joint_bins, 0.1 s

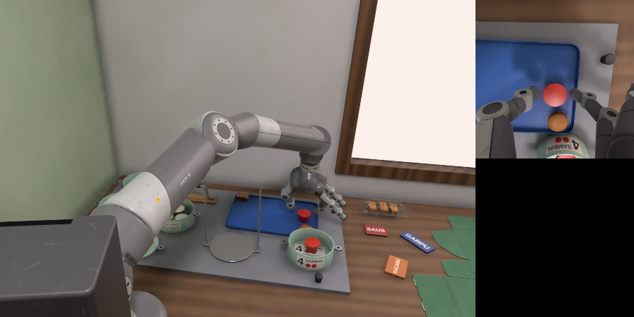R joints 26 73 -40 47 30 71 26, 685 -509 61, 20 -6 -98, -29 -96 0, 53, tips 0 -39 176, 30 125 157, 0 37 178, -30 125 157. Torso joints 736. Base. Camera -344 -183 777, 89 -9 -45, -9 -100 1

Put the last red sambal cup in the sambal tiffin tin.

129 130 128 126 128 128 129 87 128 128 128 128 128 128 128 128 128 128 128 128 128 128 128 128
